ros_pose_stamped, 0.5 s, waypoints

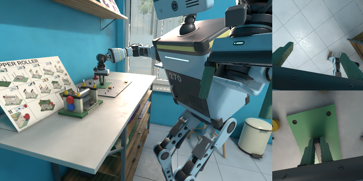R 398 -609 31, 0 -1 -100, 86 -52 0, 14. L 350 394 267, 19 8 -98, 1 -100 -8, 110. Base. Camera 633 557 370, -40 -86 -32, -91 41 4
right_pose: {position: {x: 0.3977, y: -0.6086, z: 0.0309}, orientation: {x: 0.871, y: 0.492, z: -0.003, w: 0.003}}
right_gripper: {position: 0.0135}
left_pose: {position: {x: 0.3503, y: 0.3944, z: 0.2672}, orientation: {x: -0.994, y: -0.002, z: -0.097, w: 0.041}}
left_gripper: {position: 0.1100}
base: {forward: 0.0000, left: 0.0000, turn_left: 0.000}

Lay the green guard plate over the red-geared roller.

right_pose: {position: {x: 0.4038, y: -0.6011, z: 0.0905}, orientation: {x: 0.870, y: 0.492, z: -0.003, w: 0.003}}
right_gripper: {position: 0.0000}
left_pose: {position: {x: 0.3504, y: 0.3945, z: 0.2675}, orientation: {x: -0.994, y: -0.002, z: -0.097, w: 0.041}}
base: {forward: 0.0000, left: -0.0003, turn_left: 0.000}
